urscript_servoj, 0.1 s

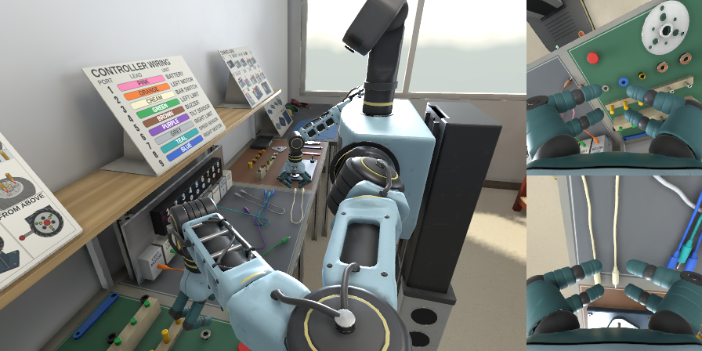R joints 65 97 -98 114 78 -59 13, 315 -448 44, 0 0 -100, 99 13 0, 26, tips 19 -21 109, 19 21 109, -19 21 109, -19 -21 109. L joints 111 94 -118 135 84 -86 -71, 329 328 172, 0 0 -100, 38 92 0, 26, tips 19 21 109, 19 -21 109, -19 -21 109, -19 21 109. Torso joints 738. Base. Camera 99 666 660, 28 -85 -44, -96 -29 -4
servoj([1.1338, 1.6941, -1.7068, 1.9972, 1.3629, -1.0370, 0.2266]) # right
rq_move(196) # right
set_thumb([0.019, -0.021, 0.109]) # right
set_index([0.019, 0.021, 0.109]) # right
set_middle([-0.019, 0.021, 0.109]) # right
set_ring([-0.019, -0.021, 0.109]) # right
servoj([1.9322, 1.6320, -2.0543, 2.3564, 1.4681, -1.4945, -1.2327]) # left
rq_move(195) # left
set_thumb([0.019, 0.021, 0.109]) # left
set_index([0.019, -0.021, 0.109]) # left
set_middle([-0.019, -0.021, 0.109]) # left
set_ring([-0.019, 0.021, 0.109]) # left
set_torso([0.738])
set_base([0.000, 0.000, 0.0000])

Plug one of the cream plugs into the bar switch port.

servoj([1.1165, 1.6702, -1.7240, 1.9816, 1.3273, -1.0036, 0.2534]) # right
rq_move(214) # right
set_thumb([0.019, -0.018, 0.109]) # right
set_index([0.019, 0.017, 0.108]) # right
set_middle([-0.019, 0.017, 0.109]) # right
set_ring([-0.019, -0.017, 0.108]) # right
rq_move(194) # left
set_middle([-0.019, -0.020, 0.109]) # left
